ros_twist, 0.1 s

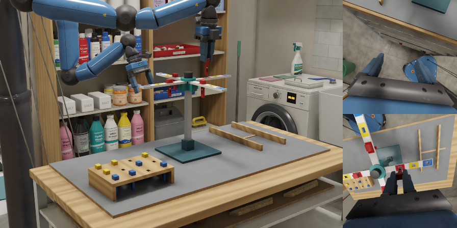R 721 -65 374, -6 6 -100, 73 69 0, 19. L 422 197 197, 36 -16 -92, -60 -80 -9, 84. Base. Camera 843 -1802 612, -14 96 -26, 99 15 0

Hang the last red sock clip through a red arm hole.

right_twist: {linear: {x: -0.002, y: 0.005, z: -0.022}, angular: {x: 0.00, y: 0.00, z: 0.00}}
right_gripper: {position: 0.009}
left_twist: {linear: {x: 0.000, y: 0.000, z: 0.000}, angular: {x: 0.00, y: 0.00, z: 0.00}}
left_gripper: {position: 0.084}
cmd_vel: {linear: {x: 0.000, y: 0.000}, angular: {z: 0.00}}
